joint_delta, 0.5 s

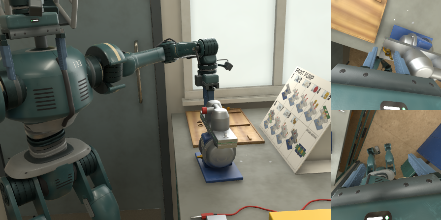R joints 155 37 -111 103 -37 100 -119, 319 -148 426, 0 0 -100, 0 -100 0, 110. L joints 76 95 -66 116 -84 98 76, 324 449 186, 1 0 -100, 82 -58 0, 42. Torso joints 410. Base. Camera 1057 -465 558, -69 65 -31, 70 71 -6

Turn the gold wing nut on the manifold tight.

L490492501498498492627500 B500500500
